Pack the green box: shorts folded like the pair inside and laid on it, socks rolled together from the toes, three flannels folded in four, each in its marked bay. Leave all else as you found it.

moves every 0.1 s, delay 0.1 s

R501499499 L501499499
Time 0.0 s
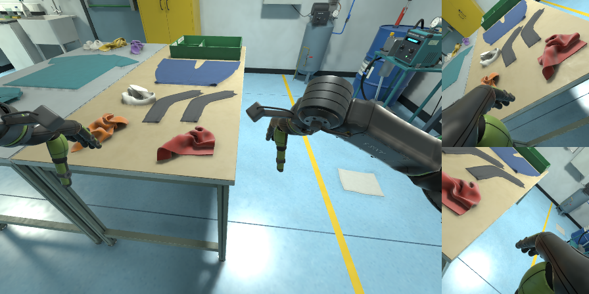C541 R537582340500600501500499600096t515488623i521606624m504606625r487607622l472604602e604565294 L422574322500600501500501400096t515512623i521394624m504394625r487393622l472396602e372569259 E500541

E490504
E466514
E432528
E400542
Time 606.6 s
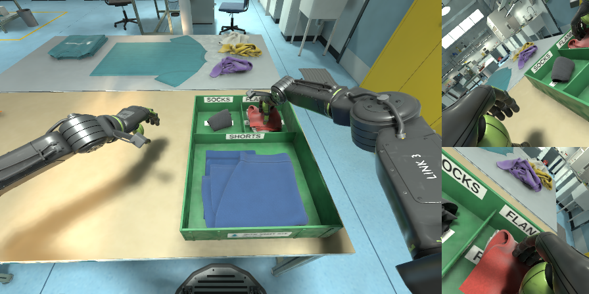C550 R546630402500600500498500600061t514509625i521585625m504585625r487585622l472587609e574556311 L446604354509594533475534409049t515485625i521421625m504420626r487420621l473418609e377573266 E500550

R502500491
R502500490
R501500492
R501499496
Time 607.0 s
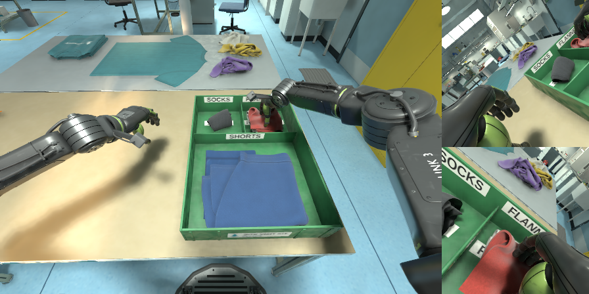C550 R547630399500600500498500600060t514509625i520585625m505584625r487585622l472587609e578554310 L446604354509594533475534409049t515485625i521421625m504420626r487420621l473418609e377573266 E500550

hold
Ri501498500m499500500
hold
R501495498
R501485498
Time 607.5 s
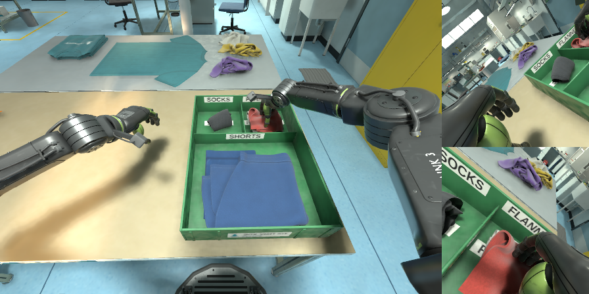C550 R547630399500600500498500600060t514509625i521584625m504584625r487585622l472587609e578554310 L446604354509594533475534409049t515485625i521421625m504420626r487420621l473418609e377573266 E500550

R501478499i500499500
R501476499
R505473495501500501500t501502500i500498500m500499500r500493500l500493500
R510470487503500502500t501509500i500495500m500497500e523476490
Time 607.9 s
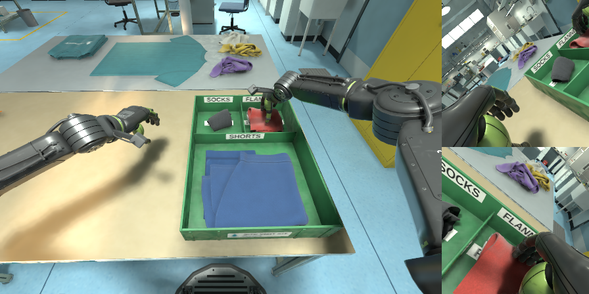C550 R547622399500600500498500600059t514509625i521583625m504584625r487585622l472587609e580550309 L446604354509594533475534409049t515485625i521421625m504420626r487420621l473418609e377573266 E500550

R514467480505500503500t501504500i500498500m500499500
R514466478506500504500t501515498i500492499m501495499r500502500l500503500
R514466478506500504500t500502500i500498500m500499500r500501500l500502500
R514467479506500504500t499497500i500501500m500498500
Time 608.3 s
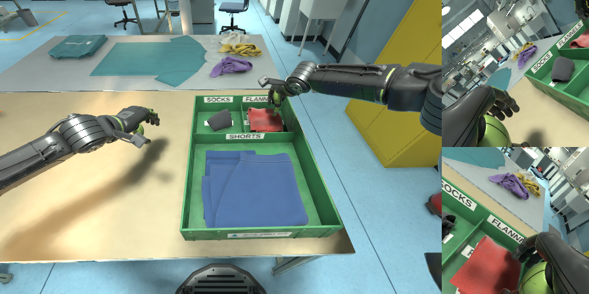C550 R551609392496600507498493600048t516517624i521578625m504582625r487579622l472581609e593539303 L446604354509594533475534409049t515485625i521421625m504420626r487420621l473418609e376573266 E500550

R511475484504500503500
R505487492
R501497497500500500500t500499500
hold
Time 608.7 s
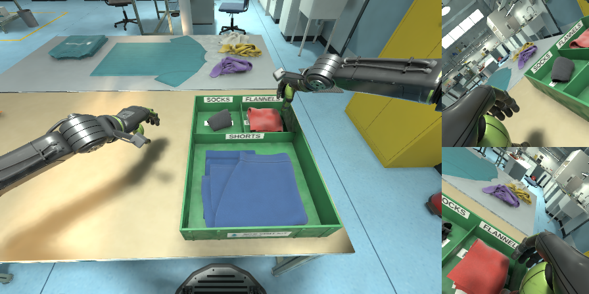C550 R555599387492599514499486599050t515514624i521579625m504580625r487580622l473582609e602534296 L446604354509594533475534409049t515485625i521421625m504420626r487420621l473418609e376573266 E500550

hold
R500499499
R500496499e497494501 L501496498
R500490499e497488501 L500490499e501492501
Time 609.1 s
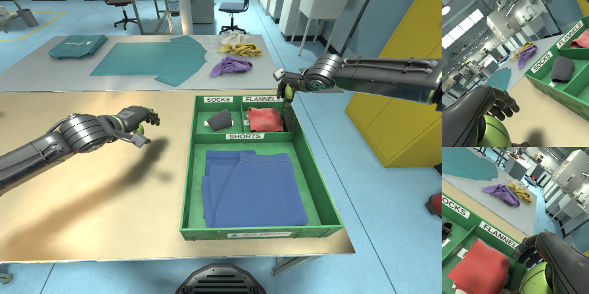C550 R555599386493599514499486599050t515514624i521579625m504580625r487580622l473582609e603534295 L446604354509594533475534409049t515485625i521421625m504420626r487420621l473418609e377573266 E500550

R500481499e499483501 L500482499e501484501
R500476499e499479501 L500476499e500478501
R501474499e499478500 L501474499e500478502
R501477499e499481500 L500477499e501481501
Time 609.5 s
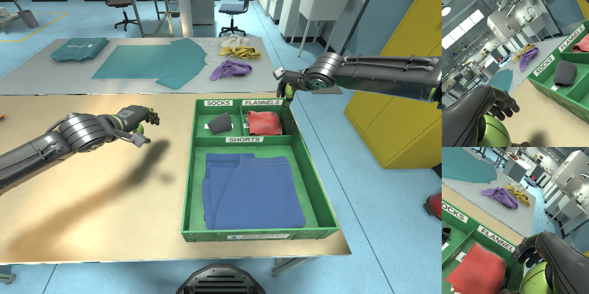C550 R555598387493599514499486599050t515514624i521579625m504580625r487580622l473582609e602533295 L446603354509594533475534409049t515485625i521421625m504420626r487420621l473418609e376573266 E500550

R501481499e499482501 L500480499e501482500
R500487499e498485502 L500487499e501484500
L500495499
hold
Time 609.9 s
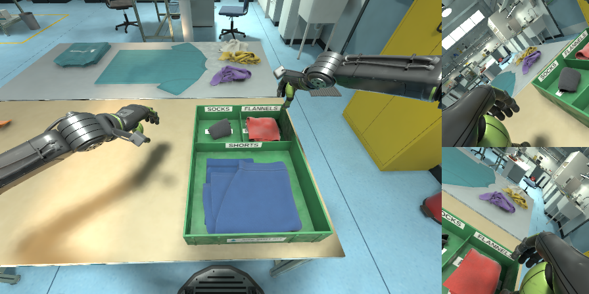C550 R555598387493599514499486599050t515514624i521579625m504580625r487580622l473582609e602532295 L446602354509594533475534409049t515485625i521421625m504420626r487420621l473418609e376572266 E500550

hold
hold
hold
B499502500
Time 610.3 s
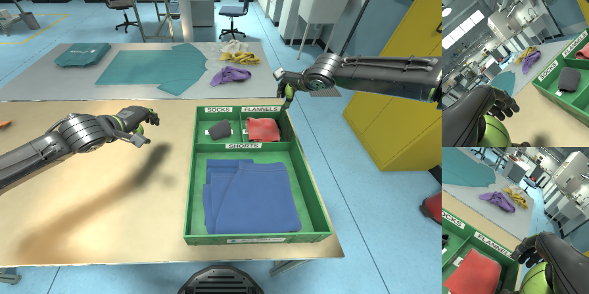C550 R555599386493599514499486599050t515514624i521579625m504580625r487580622l473582609e602533295 L446603354509594533475534409049t515485625i521421625m504420626r487420621l473418609e376573266 E500550

B495512501
B488526503
B482538504
B478545505
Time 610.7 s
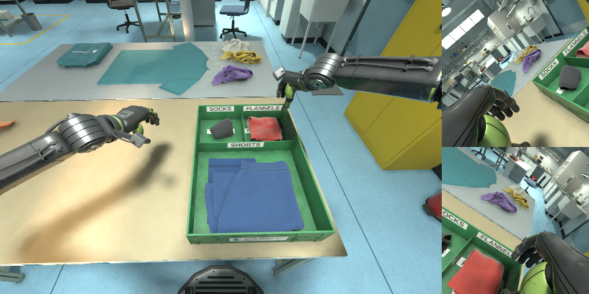C550 R554600386492599513499487599050t515514624i521579625m504580625r487580622l472582609e599533294 L445603353508594533475534409049t515485625i521421625m504420626r487420621l473418609e373573264 E500550

B478546505
B481540504
R506502501 L506499502 B487528503
B495512501
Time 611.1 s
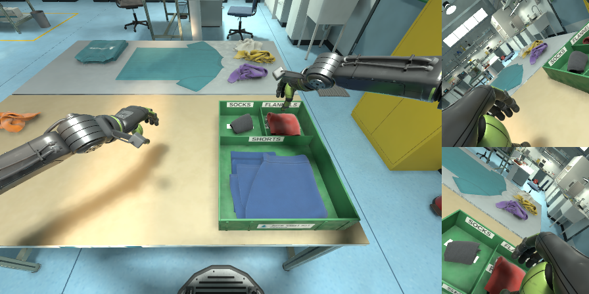C550 R555598387493599514499486599050t515514624i521579625m504580625r487580622l473582609e602533295 L446603354509594533476535409049t515485625i521421625m504420626r487420621l473418609e376573265 E500550

B500503500
B501504500
B500510500
B500516500
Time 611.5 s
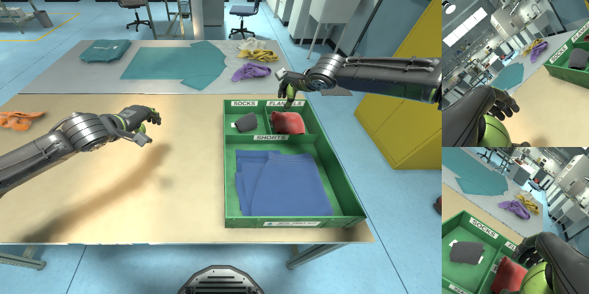C550 R556600387492599513499487599050t515514624i521579625m504580625r487580622l472582609e601534295 L446603354508594533475534409049t515485625i521421625m504420626r487420621l473418609e376574266 E500550

B499521500
B499525500
B499529500
B500533500
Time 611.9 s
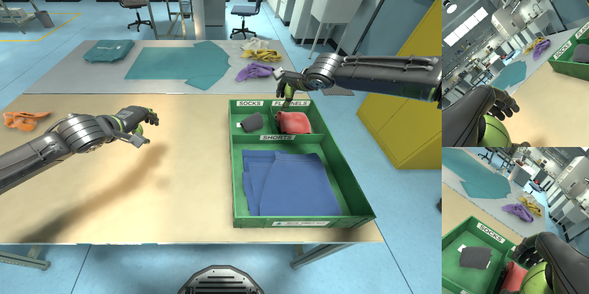C550 R554598386493599514499486599050t515514624i521579625m504580625r487580622l472582609e601533295 L445603354509594533476534409049t515485625i521421625m504420626r487420621l473418609e374573265 E500550

B500537500
B500541500
B499545500
B499548500
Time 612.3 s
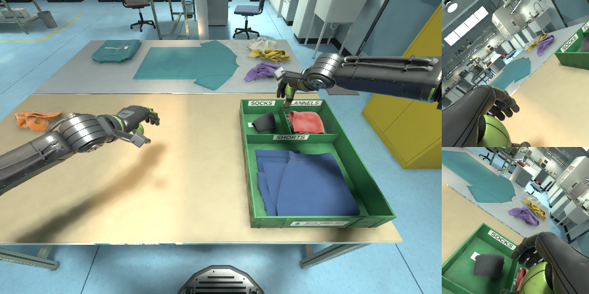C550 R555599386492599514499486599050t515514624i521579625m504580625r487580622l472582609e601533295 L445603354509594533475534409049t515485625i521421625m504420626r487420621l473418609e375573266 E500550

B499552501
B500554501
B500557500
B499559500
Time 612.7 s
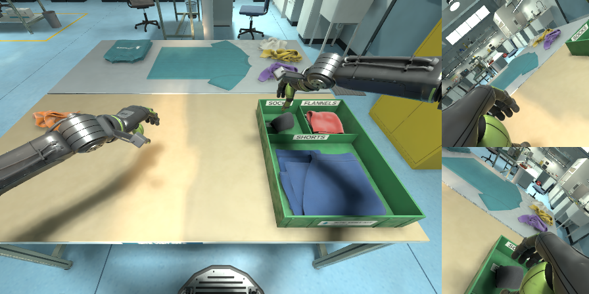C550 R555599386493599514499486599050t515514624i521579625m504580625r487580622l472582609e602533295 L446603354509594533475534409049t515485625i521421625m504420626r487420621l473418609e376573266 E500550

B499561500
B499563500
B499565500
B499566500
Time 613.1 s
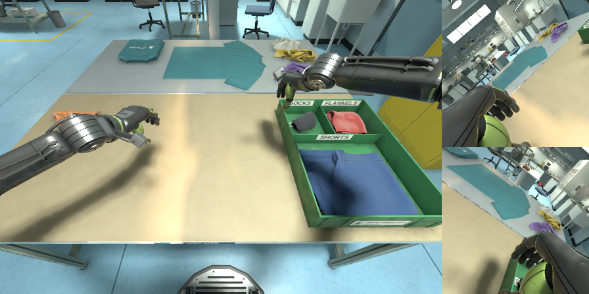C550 R555599386493599514499486599050t515514624i521579625m504580625r487580622l472582609e602533295 L446603354509594533475534409049t515485625i521421625m504420626r487420621l473418609e376573266 E500550

B499566500
B499567500
B499567500
B500566500
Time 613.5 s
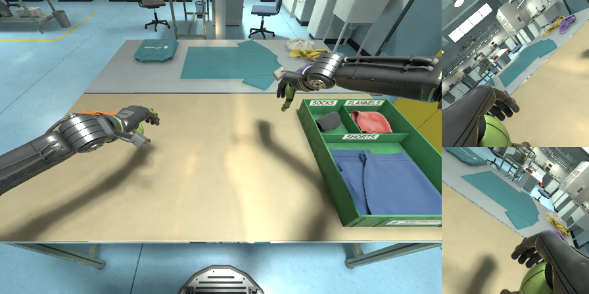C550 R555599386493599514499486599050t515514624i521579625m504580625r487580622l472582609e602533295 L446603354509594533475534409049t515485625i521421625m504420626r487420621l473418609e376573266 E500550

B500566500
B499565500
B499564501
B499563501
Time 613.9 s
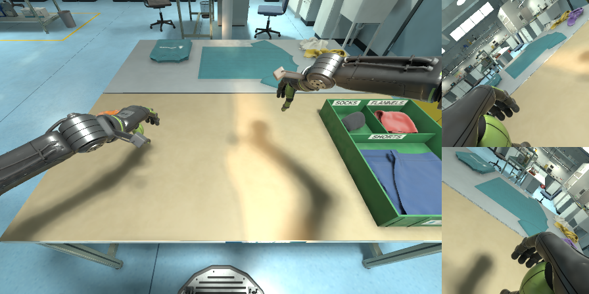C550 R555599386493599514499486599050t515514624i521579625m504580625r487580622l472582609e599533295 L446603354509594533475534409049t515485625i521421625m504420626r487420621l473418609e373573266 E500550

B499561500
B499558500
B499556500
B499553500
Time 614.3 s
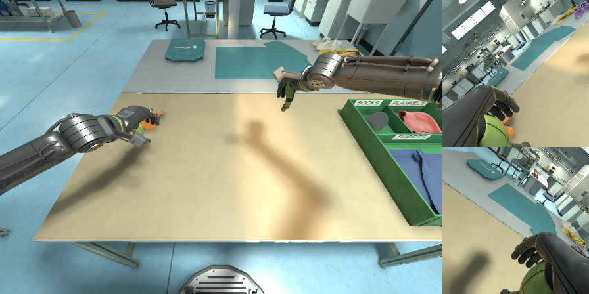C550 R555598386493599514499486599050t515514624i521579625m504580625r487580622l472582609e603533295 L446603354509594533475534409049t515485625i521421625m504420626r487420621l473418609e377573266 E500550

B500550500
B500547500
B500543500
B499539500
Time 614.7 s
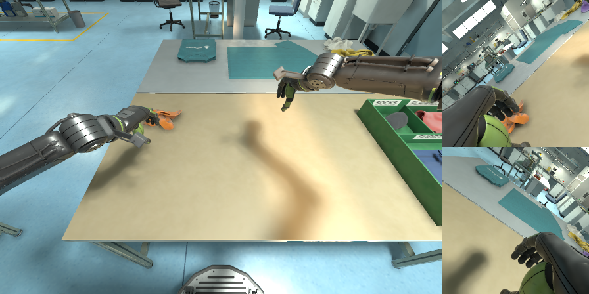C550 R555599386493599514499486599050t515514624i521579625m504580625r487580622l472582609e603533295 L446603354509594533475534409049t515485625i521421625m504420626r487420621l473418609e377573266 E500550

B499536500
B499532500
B500527500
B500523500
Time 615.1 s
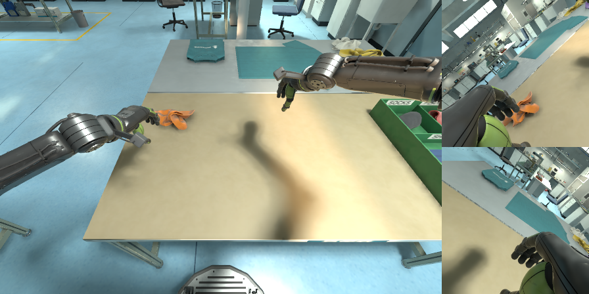C550 R555599386493599514499486599050t515514624i521579625m504580625r487580622l472582609e601533295 L446603354509594533475534409049t515485625i521421625m504420626r487420621l473418609e375573266 E500550

B500518500
B500514500
B500509500
B500504500
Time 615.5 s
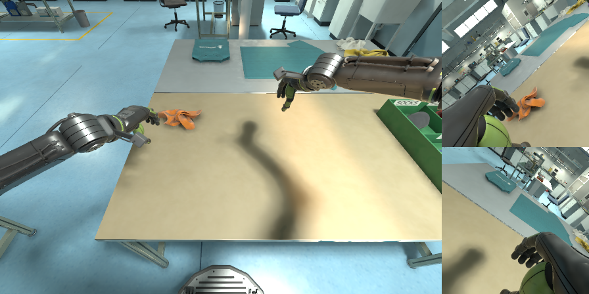C550 R555599386493599514499486599050t515514624i521579625m504580625r487580622l472582609e603533295 L446603354509594533475534409049t515485625i521421625m504420626r487420621l473418609e377573266 E500550

B504505500
B513514501
B524526501
B531533501
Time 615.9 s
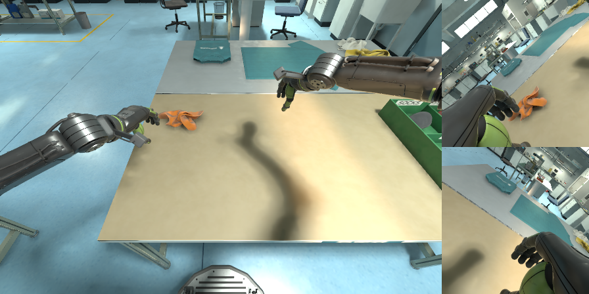C550 R555598387492599514499486599050t515514624i521579625m504580625r487580622l472582609e600533297 L446603354509594533475534409049t515485625i521421625m504420626r487420621l473418609e374573268 E500550

B531534501
B526529501
B516518500
hold
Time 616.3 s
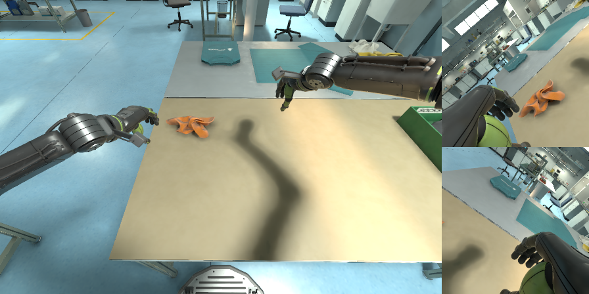C550 R555599386493599513499487599050t515514624i521579625m504580625r487580622l473582609e602533295 L446604354509594532476534409049t515485625i521421625m504420626r487420621l473418609e376573266 E500550

hold
hold
hold
hold
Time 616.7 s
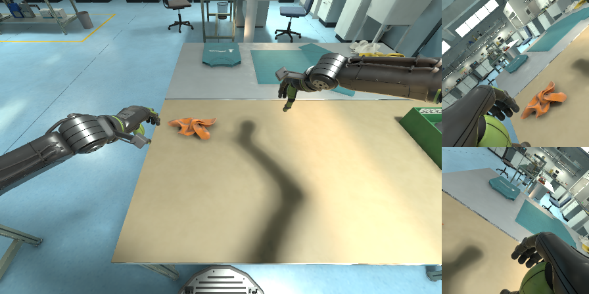C550 R556598386492599514499486599050t515514624i521579625m504580625r487580622l472582609e602533295 L446602353509594534475535410049t515485625i521421625m504420626r487420621l473418609e375573267 E500550

hold
hold
hold
hold
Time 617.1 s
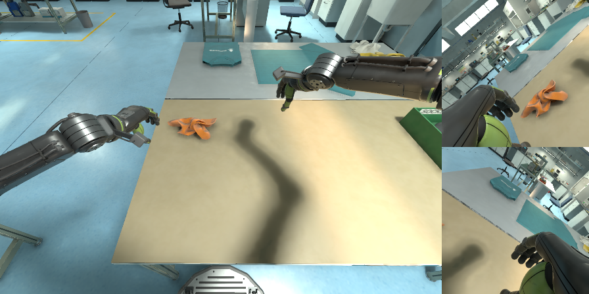C550 R555599386493599513499487599050t515514624i521579625m504580625r487580622l472582609e603533295 L446604354509594533475534409049t515485625i521421625m504420626r487420621l473418609e377573265 E500550

hold
B500500504
B500499516
B499498533
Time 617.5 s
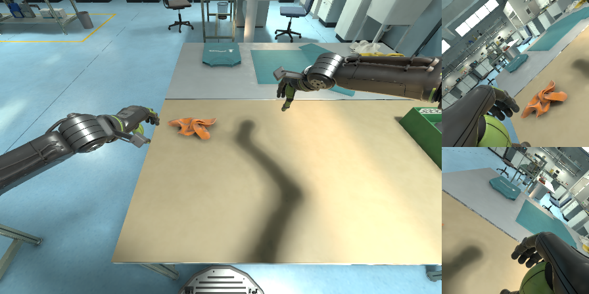C550 R555599387493599514499486599050t515514624i521579625m504580625r487580622l472582609e602533295 L446603354509594533475534409049t515485625i521421625m504420626r487420621l473418609e376573266 E500550

B499498549
B498497560
B498497564
B498497562
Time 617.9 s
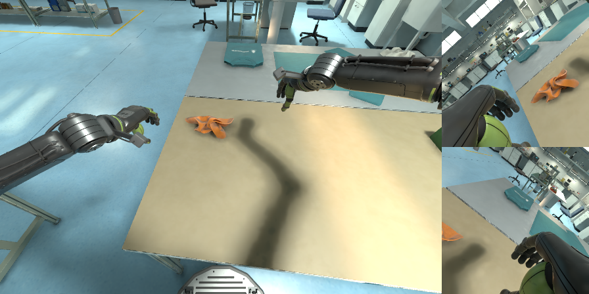C550 R555599386493599514499486599050t515514624i521579625m504580625r487580622l472582609e602533295 L446603354509594533475534409049t515485625i521421625m504420626r487420621l473418609e376573266 E500550

B499497554
B499498541
B500499523
hold
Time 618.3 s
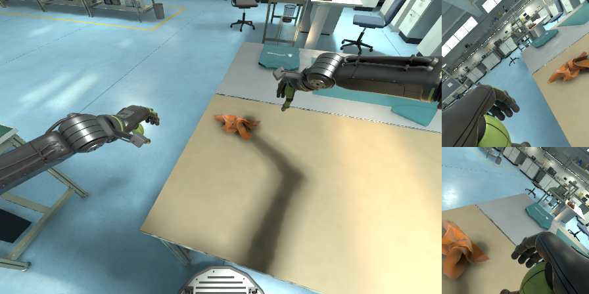C550 R555599386493599514499486599050t515514624i521579625m504580625r487580622l472582609e602533295 L446603354509594533475534409049t515485625i521421625m504420626r487420621l473418609e377573266 E500550

R501499499
hold
hold
hold
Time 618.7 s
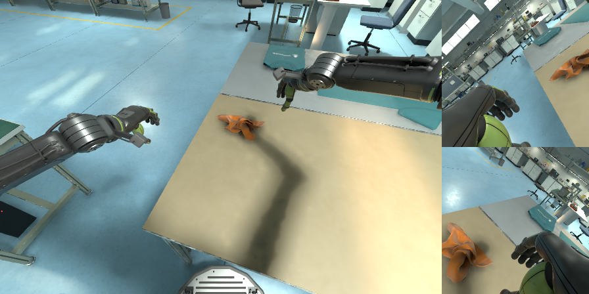C550 R555599386493599514499486599050t515514624i521579625m504580625r487580622l472582609e602533295 L446603354509594533475534409049t515485625i521421625m504420626r487420621l473418609e376573266 E500550

hold
R500501499 L500501499
R500506499e499508501 L500506499e501508501
R500514499e499516501 L501514499e501516501
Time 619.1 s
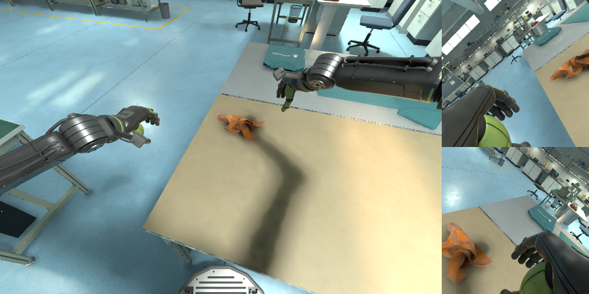C550 R555599387493599514499486599050t515514624i521579625m504580625r487580622l472582609e602533295 L446604354509594533475534409049t515485625i521421625m504420626r487420621l473418609e376573266 E500550

R501522498e499522501 L501521499e501521501
R501523499e499522501 L501523499e501522501
R500522499e499522502 L500522499e501522501
R500519499e499521501 L500519499e501521501
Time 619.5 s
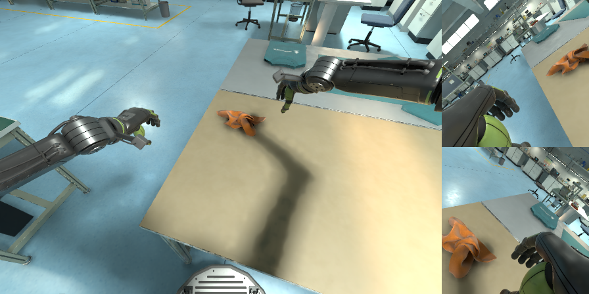C550 R555601387493599514499486599050t515514624i521579625m504580625r487580622l472582609e602533295 L446605354509594533475534409049t515485625i521421625m504420626r487420621l473418609e377573266 E500550

R500517499e499520501 L500517499e500520501
R500518499e499520501 L501518499e500520501
R500518499e499520501 L501518499e501520501
R500517499e499519501 L501518499e501519501
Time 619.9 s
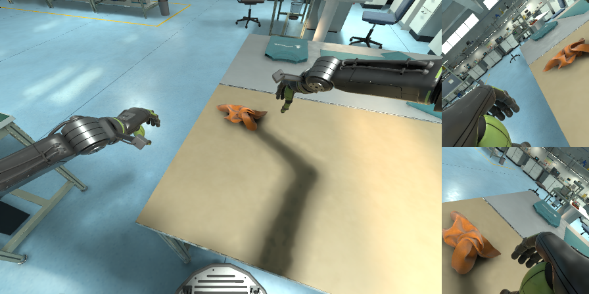C550 R555601387493599514499486599050t515514624i521579625m504580625r487580622l472582609e602533296 L446605354509594533475534409049t515485625i521421625m504420626r487420621l473418609e377573266 E500550

R501516499e499518500 L500516499e500518501
R501512499e499517499 L500511499e500518502
L500504499
hold
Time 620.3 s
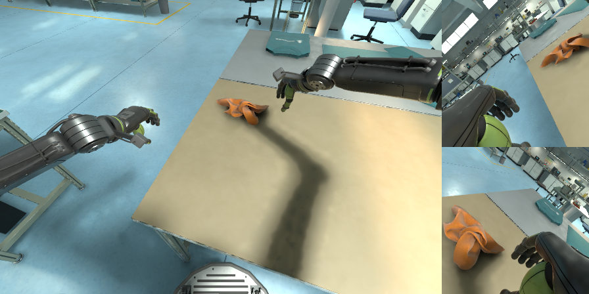C550 R555599387493599514499486599050t515514624i521579625m504580625r487580622l472582609e602533295 L446604354509594533475534409049t515485625i521421625m504420626r487420621l473418609e376573266 E500550

hold
hold
hold
R501508503506497500500t500501500r500498500l500498500
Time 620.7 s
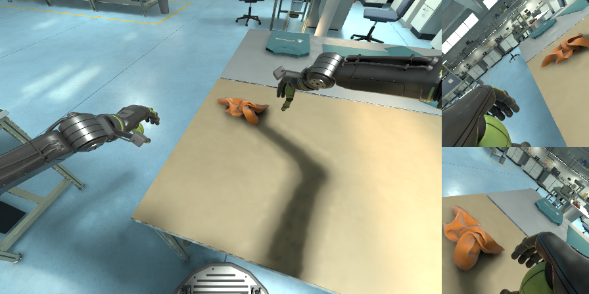C550 R555598387493599514499486599050t515514624i521579625m504580625r487580622l472582609e602533295 L446603354509594533475534409049t515485625i521421625m504420626r487420621l473418609e376573266 E500550

R502515506512493500500t501508499i500496500m500498500r500496500l500496500
R504520507514492500500t500504500m500496500l500497500
R503519508515492500500t500510499i500495500m500497500r500496500l500497500
R502519508515491500500t500501500m500496500l500498500
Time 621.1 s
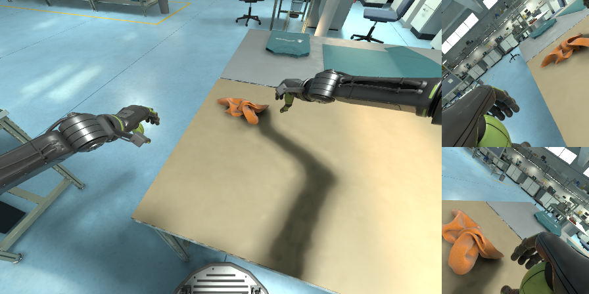C550 R556605390491595529490470595042t515519624i521576625m504577625r487576622l472578609e605539295 L446603354509594533475534409049t515485625i521421625m504420626r487420621l473418609e376573266 E500550

R503518508514491500500t500508499i500496500r500497500l500496500
R503519508514492500500t500499501i500498500m500496500
R503518508514492500500t500508499i500495500
R503511504509495500500t500498500i500501500m501500500
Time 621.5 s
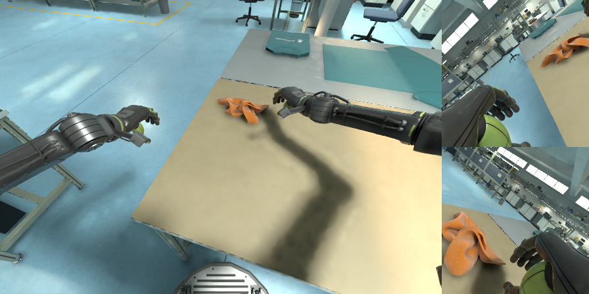C550 R556613395487588546478452585033t515524624i521572625m504573625r487573622l472574609e609555293 L446603354509594533475534409049t515485625i521421625m504420626r487420621l473418609e376573266 E500550

R502503501t500497500i500501500m500499500
hold
hold
R500499499
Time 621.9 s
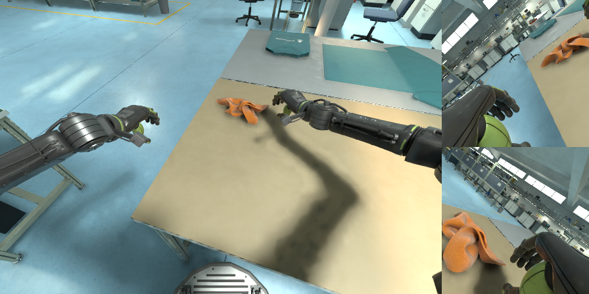C550 R557615396485585550476447582034t515523624i521572625m504572625r487573622l472574609e609563291 L446603354509594533475534409049t515485625i521421625m504420626r487420621l473418609e376573266 E500550

hold
R500499499
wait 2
R496506508503496501500
R492513516505493502500m500501500l500501500
R492517519505492502500
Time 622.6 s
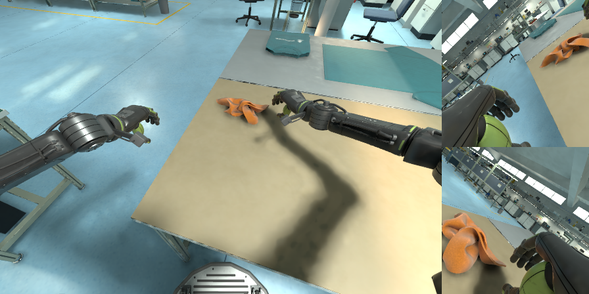C550 R556616398484584552474446580034t515522624i521572625m504571625r487573622l472574609e608565291 L446603354509594533475534409049t515485625i521421625m504420626r487420621l473418609e376573266 E500550

R492515519505491502500
R492515518506491502500
R493515516505492502500
R496510509503496502500
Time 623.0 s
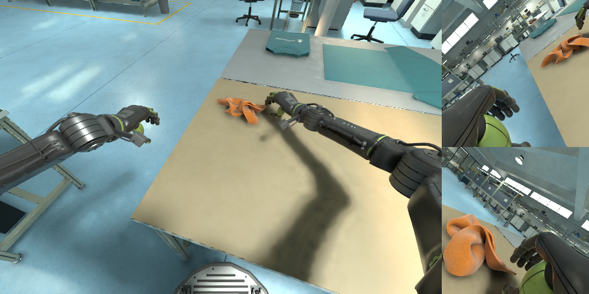C550 R552623406474580555466440572035t515522624i521572625m504572625r487573622l472575609e598578295 L446603354509594533475534409049t515485625i521421625m504420626r487420621l473418609e376573266 E500550

hold
R500499499
hold
hold
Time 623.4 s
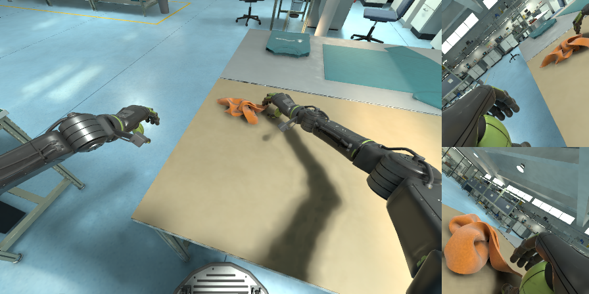C550 R551626409471578555464437569035t515522624i521572625m504572625r487573622l472575609e593582296 L446603354509594533475534409049t515485625i521421625m504420626r487420621l473418609e377573266 E500550

R499499503
R496499507
R495498509
R495499509l500499500
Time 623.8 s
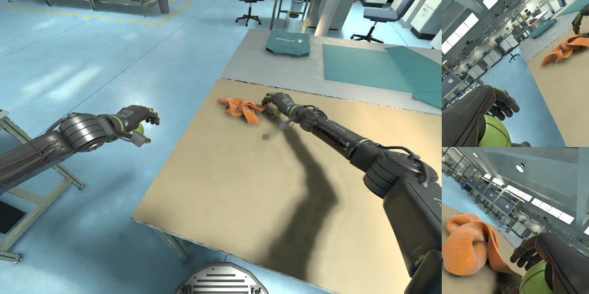C550 R550626411471578556464437569035t515522624i521572625m504572625r487573622l472575609e590582298 L446603354509594533475534409049t515485625i521421625m504420626r487420621l473418609e376573266 E500550

R496499509
R495499509r500497500l500497500
R496499509t500508499i500496500m500498500
R495499509t501518496i500491498m500495499r500496500l500496500
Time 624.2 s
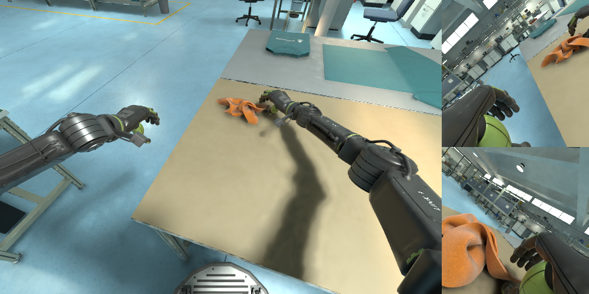C550 R548626415471578555464437569035t515522624i521572625m504572625r487572622l472574609e583581302 L446603354509594533475534409049t515485625i521421625m504420626r487420621l473418609e376573266 E500550

R496499509501500500500t502528491i499485496m500492497r500496500l500496500
R496499507t503529488i499483495m500490497r500495500l500495500e455494513
R497499502t499492503i500504502m500501501e466495508
Rt500493504i500502502m500501502r500496500l500496500
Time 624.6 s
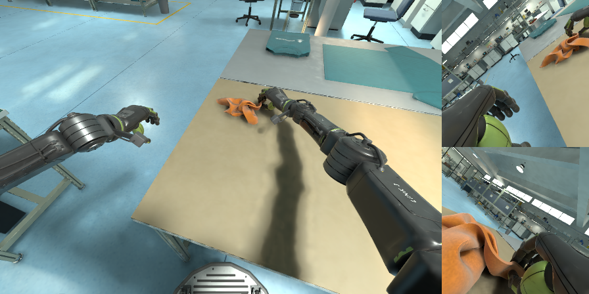C550 R547626419470578556464437569004t516544619i521560623m504566623r487567622l472569609e568580306 L446603354509594533475534409049t515485625i521421625m504420626r487420621l473418609e376573266 E500550

Rt500492504r500496500l500496500
Rt500497501
Rt500497501m500499500r500497500l500498500
Ri500501500l500498500
